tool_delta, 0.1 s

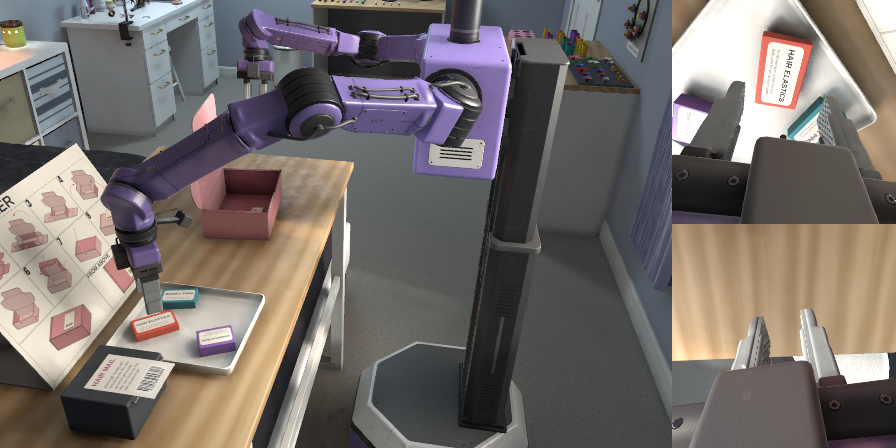R -218 551 1609, -3 96 -27, -100 -2 5, 30. L -338 668 893, 0 100 0, -48 0 88, 66. Base. Camera 750, 0 50 87, 100 -1 0

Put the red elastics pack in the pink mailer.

R500500500500500500500 L501500511500500500500 B500500500
